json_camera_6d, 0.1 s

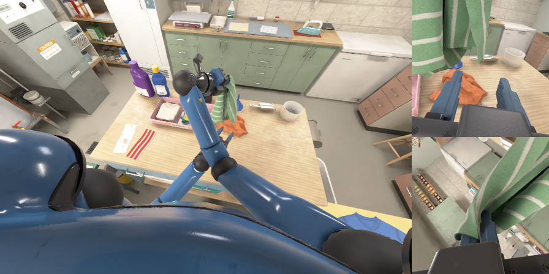R 94 -225 563, 70 -28 66, -55 36 75, 6. L 109 -25 715, 57 -62 54, 82 49 -31, 51. Base. Camera 851, 0 -53 -85
{"right": {"position": [0.094, -0.225, 0.563], "rotation": [0.445, 0.890, -0.101, -0.555, 0.363, 0.749], "gripper": 0.006}, "left": {"position": [0.109, -0.025, 0.715], "rotation": [0.068, -0.614, -0.787, 0.818, 0.486, -0.308], "gripper": 0.051}, "base": [0.000, 0.000, 0.000]}

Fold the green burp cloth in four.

{"right": {"position": [0.094, -0.225, 0.563], "rotation": [0.445, 0.890, -0.101, -0.554, 0.363, 0.749], "gripper": 0.000}, "left": {"position": [0.105, -0.027, 0.720], "rotation": [0.030, -0.577, -0.816, 0.781, 0.523, -0.342], "gripper": 0.048}, "base": [0.000, 0.000, 0.000]}
